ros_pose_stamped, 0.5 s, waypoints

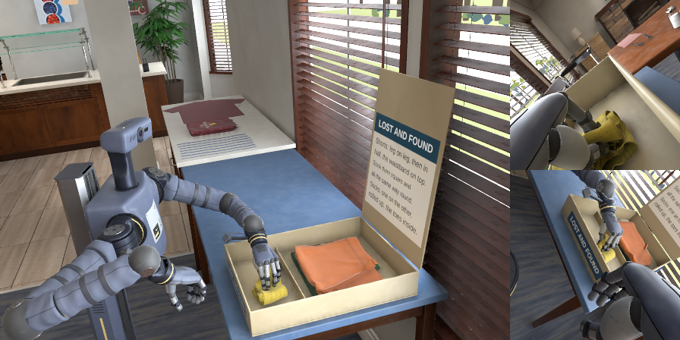R 273 -382 178, 0 0 -100, 61 79 0, 26, tips 15 26 124, 21 67 125, 4 68 125, -12 67 122, -28 70 109. L 485 -152 37, 11 -41 -90, -23 88 -43, 3, tips 17 -34 125, 22 -53 126, 9 -52 125, -13 -48 122, -27 -49 109. Base. Camera 525 -1356 938, -3 93 -38, 100 0 -9
right_pose: {position: {x: 0.2731, y: -0.3820, z: 0.1776}, orientation: {x: 0.322, y: 0.947, z: 0.000, w: 0.002}}
right_gripper: {position: 0.0262}
right_thumb: {thumb_x: 0.0150, thumb_y: 0.0262, thumb_z: 0.1242}
right_index: {index_x: 0.0208, index_y: 0.0674, index_z: 0.1254}
right_middle: {middle_x: 0.0035, middle_y: 0.0676, middle_z: 0.1251}
right_ring: {ring_x: -0.0121, ring_y: 0.0674, ring_z: 0.1218}
right_little: {little_x: -0.0278, little_y: 0.0697, little_z: 0.1091}
left_pose: {position: {x: 0.4854, y: -0.1522, z: 0.0374}, orientation: {x: -0.123, y: 0.968, z: -0.216, w: 0.031}}
left_gripper: {position: 0.0034}
left_thumb: {thumb_x: 0.0173, thumb_y: -0.0343, thumb_z: 0.1246}
left_index: {index_x: 0.0216, index_y: -0.0529, index_z: 0.1263}
left_middle: {middle_x: 0.0088, middle_y: -0.0525, middle_z: 0.1255}
left_ring: {ring_x: -0.0131, ring_y: -0.0479, ring_z: 0.1216}
left_little: {little_x: -0.0273, little_y: -0.0488, little_z: 0.1091}
base: {forward: 0.0000, left: 0.0000, turn_left: 0.000}

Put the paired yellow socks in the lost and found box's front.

right_pose: {position: {x: 0.2735, y: -0.3820, z: 0.1776}, orientation: {x: 0.322, y: 0.947, z: 0.000, w: 0.002}}
right_gripper: {position: 0.0263}
right_thumb: {thumb_x: 0.0149, thumb_y: 0.0257, thumb_z: 0.1242}
right_index: {index_x: 0.0208, index_y: 0.0675, index_z: 0.1254}
right_middle: {middle_x: 0.0036, middle_y: 0.0682, middle_z: 0.1249}
right_ring: {ring_x: -0.0121, ring_y: 0.0676, ring_z: 0.1218}
right_little: {little_x: -0.0278, little_y: 0.0698, little_z: 0.1092}
left_pose: {position: {x: 0.4846, y: -0.1473, z: 0.0401}, orientation: {x: -0.124, y: 0.969, z: -0.212, w: 0.026}}
left_gripper: {position: 0.0671}
left_thumb: {thumb_x: 0.0145, thumb_y: -0.0024, thumb_z: 0.1244}
left_index: {index_x: 0.0207, index_y: -0.0902, index_z: 0.1249}
left_middle: {middle_x: 0.0040, middle_y: -0.0890, middle_z: 0.1250}
left_ring: {ring_x: -0.0141, ring_y: -0.0858, ring_z: 0.1226}
left_little: {little_x: -0.0283, little_y: -0.0897, little_z: 0.1093}
